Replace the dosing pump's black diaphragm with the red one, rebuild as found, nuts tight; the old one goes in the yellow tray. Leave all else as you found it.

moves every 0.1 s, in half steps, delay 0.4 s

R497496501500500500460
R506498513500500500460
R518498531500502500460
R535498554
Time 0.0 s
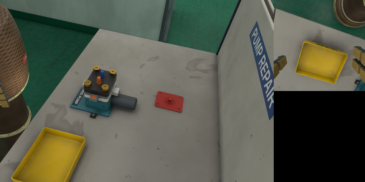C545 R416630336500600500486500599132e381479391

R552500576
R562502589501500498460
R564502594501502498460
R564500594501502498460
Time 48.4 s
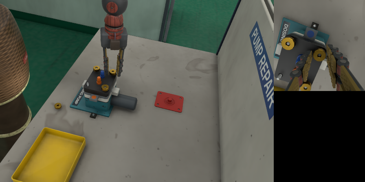C545 R488647423500600500600500497032e423496433

R497496501500614500500
R497498501500608500500
R498498499498568499500
R498498499498526499500
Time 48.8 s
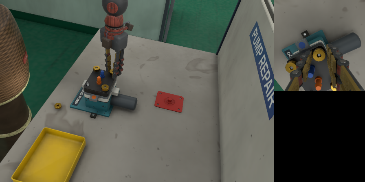C545 R488647423500600500565500424032e423496433

hold
hold
R498496499500500500492
hold
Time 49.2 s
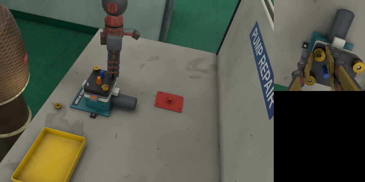C545 R488647424500600500509500400027e423496433

R499496497500498500504
hold
hold
R499496497500454500500e511502500
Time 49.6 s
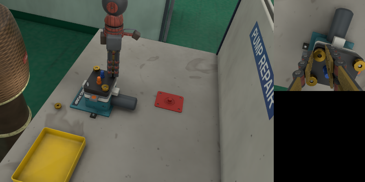C545 R488647424500600500508500400025e423496433

R499496497500408500500
R499496497501386498500
R499496497501384498500
R499496497500382500500
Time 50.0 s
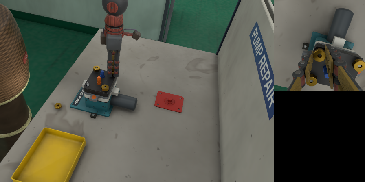C545 R488647424500600500509500400025e423496433

R499496497500382500500
R498496499500382500500
R498496499500382500500
R498496499500382500500
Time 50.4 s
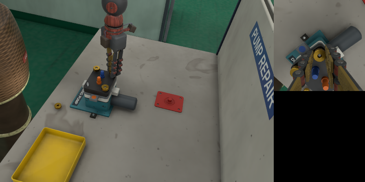C545 R488647424500600500579500439025e423496433

R498496499500384500500
R498496499501386498500
R498496499501386498500
R498496499500386500500
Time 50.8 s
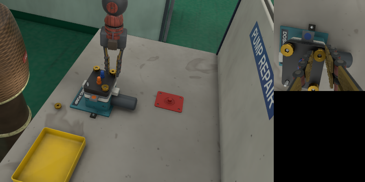C545 R488647423500600500600500508025e423496433

R498496499500384500500
R498496499500384500500
R498496499500384500500
R498496499500386500500
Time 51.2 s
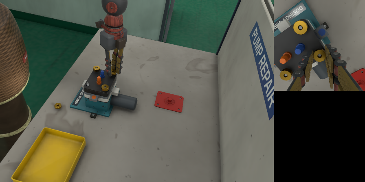C545 R488647423500600500553500585025e423495433

R498496499500386500500
R498496499500384500500
R498496499500384500500
R498496499500384500500
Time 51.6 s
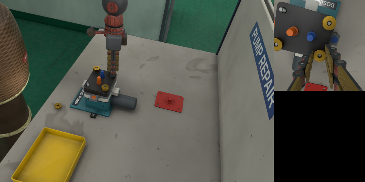C545 R489647423500600500472500596025e423496433

R496496499500384500500
R496496499500386500500
R496496499500386500500
R496496499500384500500
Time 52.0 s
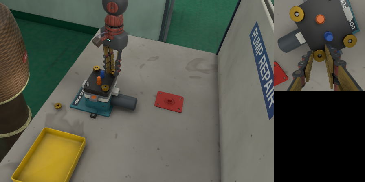C545 R489647423500600500415500553025e423496433

R496496499500384500500
R496496499500384500500
R496496499501392498510
R496496499501432498506
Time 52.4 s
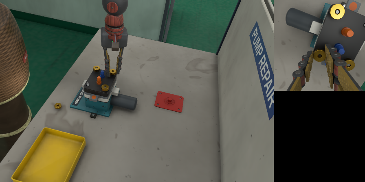C545 R489647424500600500404500473025e423496433

R496496499500474500500
hold
R500496500
hold
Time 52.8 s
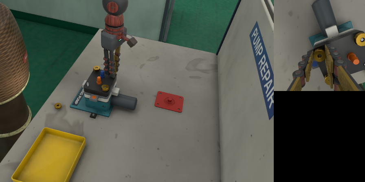C545 R489647424500600500454500411025e423495433

hold
hold
hold
R497498501500546500500
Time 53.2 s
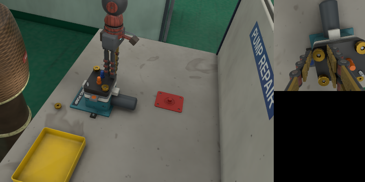C545 R488647423500600500464500407031e423495433

R497498501500592500500
R498498499500614500500
R498496499498616499500
R498496499500616500500
R497496501500614500500
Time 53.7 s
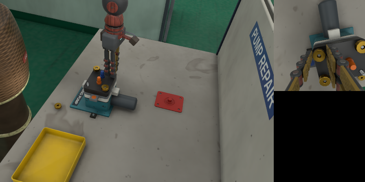C545 R488647423500600500454500411031e423495433

R497496501500616500500
R497498501500616500500
R498498499500616500500
R498498499500616500500
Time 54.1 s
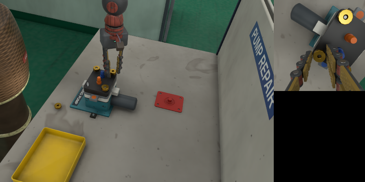C545 R489647423500600500401500485031e423495432

R498496499500616500500
R497496501500614500500
R497496501500614500500
R497496501500616500500
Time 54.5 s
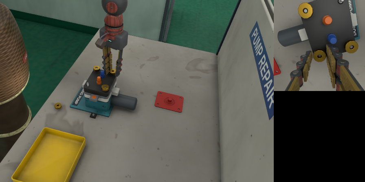C545 R489647423500600500422500563031e423496433

R497496501500616500500
R497498501500616500500
R498498499500616500500
R496498499500616500500
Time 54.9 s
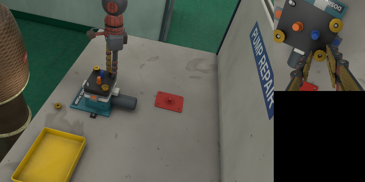C545 R489647423500600500484500599031e423495433

R497496501500616500500
R497496501500614500500
R497496501500614500500
R497498501500616500500
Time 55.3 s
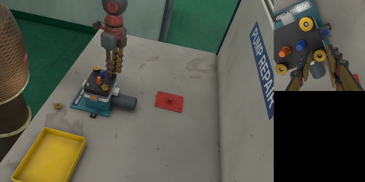C545 R489647423500600500571500571031e423496433

R497498501501616498500
R498496499501616498500
R498496499500616500500
R497496501500616500483
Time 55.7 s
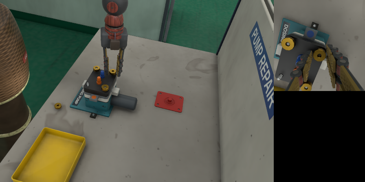C545 R488647423500600500600500495031e423496433

R497498501500614500500
R497498501500608500500
R497496501500570500500
hold
